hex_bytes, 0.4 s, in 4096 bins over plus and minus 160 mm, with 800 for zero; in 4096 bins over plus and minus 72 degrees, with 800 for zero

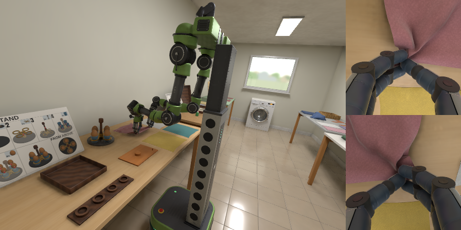R -154 512 1434, -2 100 1, 45 0 89, 0, tips 0 -6 145, 12 2 147, -12 3 147. L -237 513 1266, -2 100 1, 44 0 90, 0, tips 0 5 145, 12 -3 148, -12 -3 147. Base. Camera 1381, 3 26 97, 99 -11 0

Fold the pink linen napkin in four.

6E27FC8D18037ED7FDFFF8008008008008008008008008006EA7F98CF8017E6800FFF800800800800800800800800800800800800
